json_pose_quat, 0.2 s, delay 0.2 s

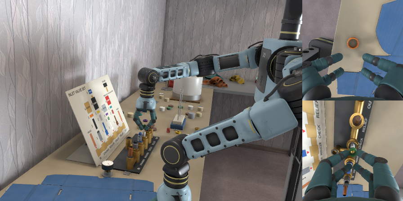R 550 -78 918, 1 -1 -100, -99 -17 -1, 14, tips 19 -14 131, 19 16 132, -19 9 129, -19 -9 129. L 342 439 841, 0 -1 -100, 95 31 0, 38, tips 19 27 111, 19 -27 112, -19 -27 111, -19 27 111. Base. Camera 281 1087 1348, 20 -95 -25, -97 -22 7
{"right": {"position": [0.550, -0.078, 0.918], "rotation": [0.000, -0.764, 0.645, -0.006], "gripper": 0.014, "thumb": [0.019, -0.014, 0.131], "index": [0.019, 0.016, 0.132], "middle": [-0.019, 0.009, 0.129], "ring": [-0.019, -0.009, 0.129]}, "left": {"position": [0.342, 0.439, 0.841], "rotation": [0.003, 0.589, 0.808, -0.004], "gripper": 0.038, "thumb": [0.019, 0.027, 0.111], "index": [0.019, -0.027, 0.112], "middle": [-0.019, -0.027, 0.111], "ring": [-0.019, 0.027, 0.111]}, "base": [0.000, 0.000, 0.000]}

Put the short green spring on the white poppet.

{"right": {"position": [0.549, -0.078, 0.916], "gripper": 0.000, "thumb": [0.019, -0.011, 0.130], "index": [0.019, 0.010, 0.129], "middle": [-0.019, 0.010, 0.130], "ring": [-0.019, -0.010, 0.130]}, "left": {"position": [0.339, 0.454, 0.825], "rotation": [0.000, 0.574, 0.819, 0.000], "index": [0.019, -0.027, 0.111], "ring": [-0.019, 0.027, 0.112]}}
